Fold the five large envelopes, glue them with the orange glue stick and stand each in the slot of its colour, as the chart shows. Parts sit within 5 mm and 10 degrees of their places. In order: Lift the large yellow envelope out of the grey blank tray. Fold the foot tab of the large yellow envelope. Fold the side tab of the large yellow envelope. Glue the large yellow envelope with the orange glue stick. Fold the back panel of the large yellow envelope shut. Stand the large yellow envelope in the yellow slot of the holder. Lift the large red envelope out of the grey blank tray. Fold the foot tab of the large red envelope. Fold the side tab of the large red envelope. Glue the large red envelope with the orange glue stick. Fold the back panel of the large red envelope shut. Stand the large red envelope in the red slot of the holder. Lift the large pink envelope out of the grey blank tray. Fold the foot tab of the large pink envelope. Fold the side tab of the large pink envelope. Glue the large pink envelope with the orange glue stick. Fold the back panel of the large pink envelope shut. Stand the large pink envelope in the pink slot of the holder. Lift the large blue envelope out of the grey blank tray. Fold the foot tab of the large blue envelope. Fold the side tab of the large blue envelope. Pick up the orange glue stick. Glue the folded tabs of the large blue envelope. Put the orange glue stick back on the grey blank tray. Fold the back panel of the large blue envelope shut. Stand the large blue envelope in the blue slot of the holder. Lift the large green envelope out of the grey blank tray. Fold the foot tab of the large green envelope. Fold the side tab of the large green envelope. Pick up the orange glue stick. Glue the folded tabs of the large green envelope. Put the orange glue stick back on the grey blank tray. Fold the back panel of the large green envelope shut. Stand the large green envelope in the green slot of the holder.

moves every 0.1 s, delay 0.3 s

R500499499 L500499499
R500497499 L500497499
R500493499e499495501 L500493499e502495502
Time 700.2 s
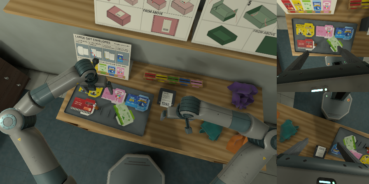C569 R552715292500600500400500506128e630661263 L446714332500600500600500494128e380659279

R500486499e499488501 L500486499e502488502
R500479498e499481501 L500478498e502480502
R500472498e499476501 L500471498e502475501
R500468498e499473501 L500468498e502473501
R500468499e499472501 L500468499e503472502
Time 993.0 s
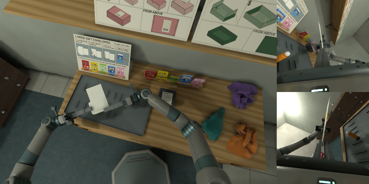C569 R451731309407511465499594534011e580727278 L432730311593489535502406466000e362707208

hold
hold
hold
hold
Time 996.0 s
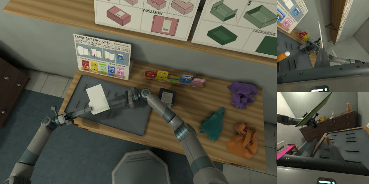C569 R449758325404520480490542590055e571731275 L432729311593489534502406466000e362707208

R489510500
R498502499504500499500
hold
hold
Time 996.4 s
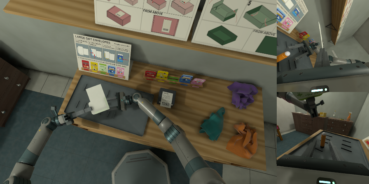C569 R436769326404525487487502599055e556732272 L432730311593489534502406466000e362707208

R489503498
R478508497
R469510496
R468510496
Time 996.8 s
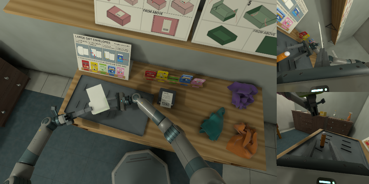C569 R436770326404526488487500599055e556732272 L433729311593489534502406466000e362707208

R472508495
R478507495
R486503496501500500500
R494501498
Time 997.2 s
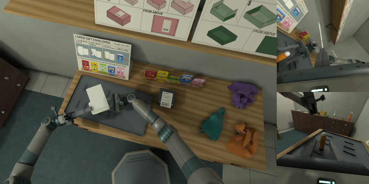C569 R426773325404526487487501599055e546730273 L432729311593489534502406466000e362707208

hold
R501499499
hold
R501498499500500500460
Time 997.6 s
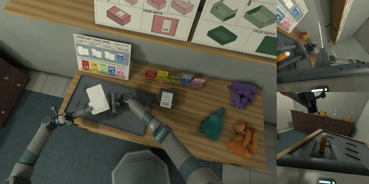C569 R421775325404526487487500599055e539727273 L432729311593489534502406466000e362707208

R501499499500500500460
R501499499500500500460
R501498499500500500490
R501498499500500500490
R501498499500500500490
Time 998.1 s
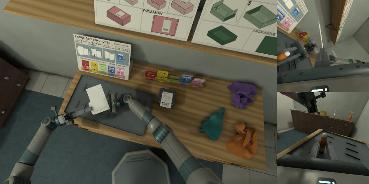C569 R421775325404526487487500599022e539727273 L432729311593489534502406466000e362707208

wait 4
R505484499498501500500
R510470498494501500500
R526461497483503499500
R542459496470504499500e549509503
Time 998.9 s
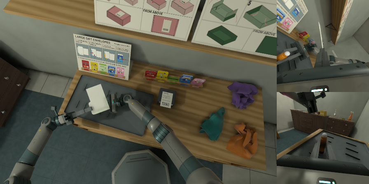C569 R421775325404526487487500599022e539727273 L432729311593489534502406466000e362707208

R554460494459505499500
R559460493452506498500
R559460492448505497500
R556459491446505496500
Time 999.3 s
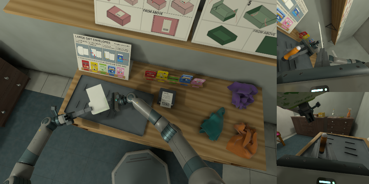C569 R430763324404525486491521597022e551730274 L432729311593489534502406466000e362707208

R550459489445504495500
R545459489445503494500
R538460488445502493500
R533460487445502492500
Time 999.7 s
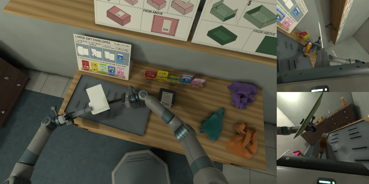C569 R448751322404519480500572570022e570731274 L432729311593489534502406466000e362707208

R526461486445501491500
R520462485445500490500
R512462484445499489500
R506462483445498488500
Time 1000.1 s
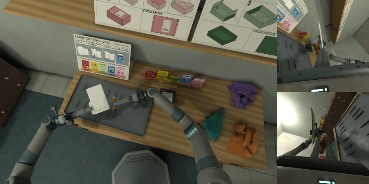C569 R461738319404512473509599515022e585728276 L432729311593489534502406466000e362707208

R499462482445497488500
R493463481446497487500
R485464480446496486500
R481466480449495486500
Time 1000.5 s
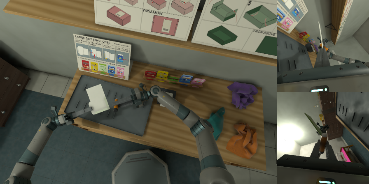C569 R464726314406506467521587455022e592723280 L432729311593489534502406466000e362707208

R485475485463496490500e490492511
Re492497505
hold
hold
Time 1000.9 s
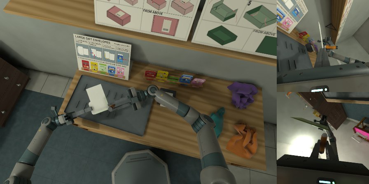C569 R459714308408499462534543416022e593718285 L432729311593489534502406466000e362707208

hold
hold
R488505497
R478511495
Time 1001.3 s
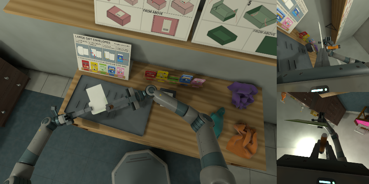C569 R458712306408497461536532413022e591717286 L433729311593489534502406466000e362707208

R478517496499500501500
R486519502
R492512509500501500500
R494502515
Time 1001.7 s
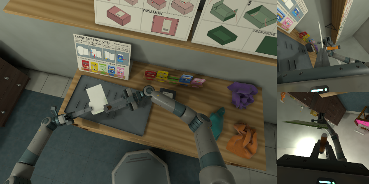C569 R454715306408497461536532413022e588718286 L433729311593489534502406466000e362707208

R493495519
R492493522
R492491522
R492491522
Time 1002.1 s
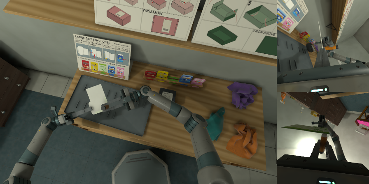C569 R450718309408496461536532412022e583719286 L432730311593490535503406466000e362707208

R492491522
R493491520
R495493514
R498495507
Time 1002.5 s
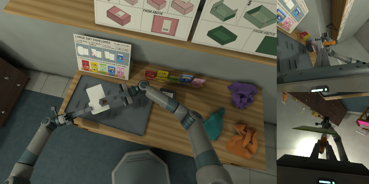C569 R447716316408497461536532412022e578716290 L432730311593490535503406467000e362707208

R500492498
R503489490
R508492478
R512499466
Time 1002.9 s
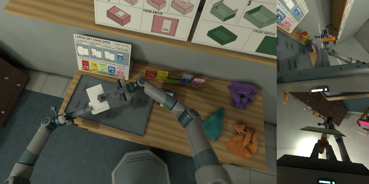C569 R445714321408497461536532412022e573713292 L432730311593490535503406467000e362707208

R516507458
R517513456
R513517470
R506520486
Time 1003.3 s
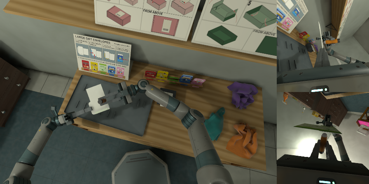C569 R447712314408497462535532412022e578714291 L432729311593489534502406466000e362707208

R495516495
R486510495500500499500
R480505492
R478502491
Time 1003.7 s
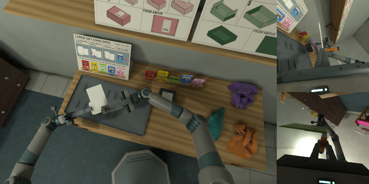C569 R451718305408497462535532412022e585719285 L433729311593489534502406466000e362707208

R478501490501501499500
R477502490501501498500
R477502490
R477502490
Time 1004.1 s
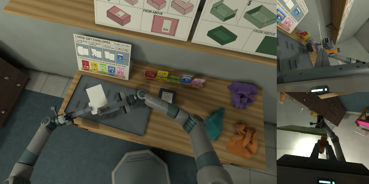C569 R444720303408497462536532412022e581720285 L432730311593490535503406466000e362707208

R477502490501500499500
R478502491
R485501493
R492501496500501499500
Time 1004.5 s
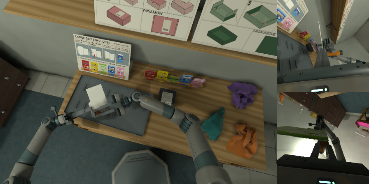C569 R436720300407499462536532412022e576720286 L432730311593490534503406466000e362707208

R498501498
hold
hold
hold
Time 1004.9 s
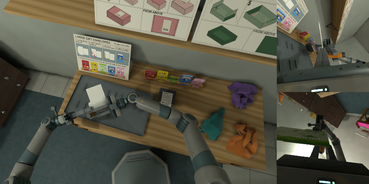C569 R431721298407500462536532412022e571720287 L432730311593490534503406466000e362707208

R507491498e502500500
R515482499500499501500e511497502
R533478507e524495503
R550480517499499502500e535495502
R561485525500499503500e539495499
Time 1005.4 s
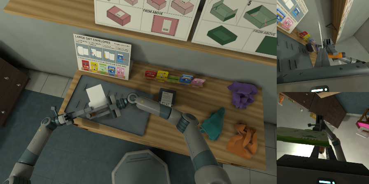C569 R431720298407501463535532412022e572720287 L432730311593490534502406466000e362707208

R563491526504498504500
R556503523515497505500
R546517518528496506500
R535529514539495508500
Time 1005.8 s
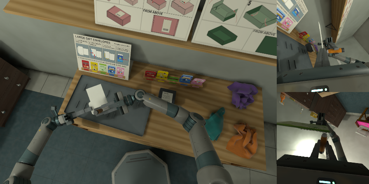C569 R445715302407500462536532412022e582718287 L433729311593489534502406466000e362707208

R528536511546494509500
R521539510549493510500
R517541510551493511500
R511540510551492512500
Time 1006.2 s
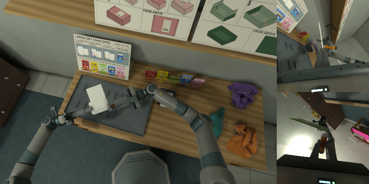C569 R461718309409503459536555425022e591717286 L433729311593489534502406466000e362707208

R506540510551491512500
R500539510551490513500
R494538510551490513500
R486537510550490514500
